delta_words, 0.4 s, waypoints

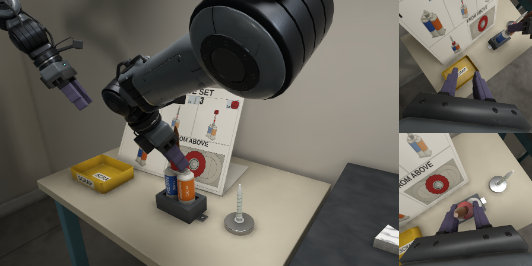R -64 294 587, 42 86 28, 56 0 -83, 35. L -335 183 750, 50 87 6, 12 0 -99, 36. Base. Camera 1234, -1 36 93, 100 4 0

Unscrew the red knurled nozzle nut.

R away 1 ccw 51 close 35 L right 0 tipaway 0
